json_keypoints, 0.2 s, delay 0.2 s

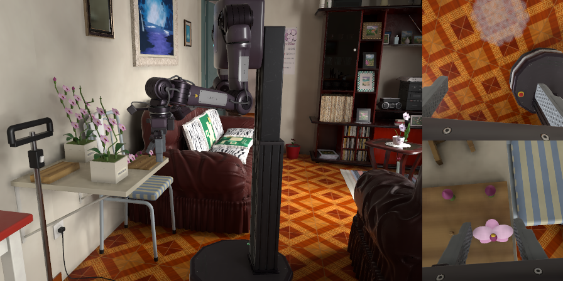R 478 -374 50, 48 -13 -87, -27 -96 0, 51. L 342 439 253, 0 0 -100, 0 -100 0, 110. Base. Camera 246 1493 542, -6 -97 -23, -100 6 0
{"right": {"points": [420.9, -357.8, 153.8, 487.8, -339.5, 49.6, 468.7, -408.4, 49.7]}, "left": {"points": [342.7, 438.7, 372.8, 342.5, 373.7, 252.8, 342.5, 503.7, 252.8]}, "base": [0.0, 0.0, 0.000]}

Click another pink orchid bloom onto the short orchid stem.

{"right": {"points": [419.9, -358.1, 144.0, 485.9, -342.8, 39.8, 468.4, -405.8, 39.9]}, "left": {"points": [342.5, 439.0, 372.8, 342.1, 373.8, 253.0, 342.1, 503.8, 252.7]}}
